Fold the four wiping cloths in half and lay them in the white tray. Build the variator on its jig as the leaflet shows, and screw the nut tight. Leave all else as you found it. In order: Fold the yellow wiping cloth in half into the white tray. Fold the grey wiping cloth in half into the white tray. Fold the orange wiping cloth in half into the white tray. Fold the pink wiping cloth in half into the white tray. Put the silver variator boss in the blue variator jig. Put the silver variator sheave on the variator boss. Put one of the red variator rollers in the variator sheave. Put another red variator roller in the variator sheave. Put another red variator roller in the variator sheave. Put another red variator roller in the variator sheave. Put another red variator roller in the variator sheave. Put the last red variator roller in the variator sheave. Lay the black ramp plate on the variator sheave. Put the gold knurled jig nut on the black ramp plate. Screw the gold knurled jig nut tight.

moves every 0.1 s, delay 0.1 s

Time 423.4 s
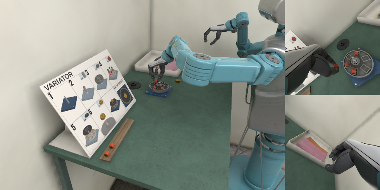C530 R607588576471594519422465552024t515527624i521566625m504566625e676606584 L518612490502600502592499462002t516466624i516442626m507455562e544563406

L514500528499511501500
L513501526500510501500
L512503525500509500500e497494519
L511504524500509500500e497497518
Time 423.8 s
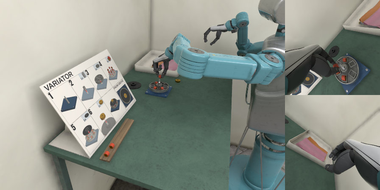C530 R607588576471594519422465552024t515527624i521566625m504566625e676606584 L524612502500600500585500447002t516466624i516442626m507455562e541561416

L509505519500507500500e498499516
L506508512500504500500
L503507506501502500500
L501510502
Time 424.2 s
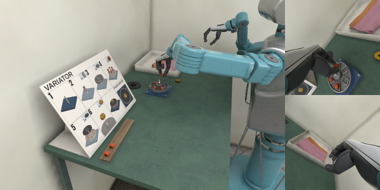C530 R607587576471594519422465552024t515527624i521566625m504566625e676606584 L527614511500600499579500439002t516466624i516442626m507455562e541560422

L500511501
L500513500
L500514500
L500516500
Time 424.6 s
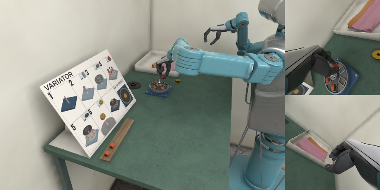C530 R607588576471594519422465552024t515527624i521566625m504566625e676606584 L528619511500600500579500438002t516466624i516442626m507455562e540562423

L500512500
hold
L500501500
hold
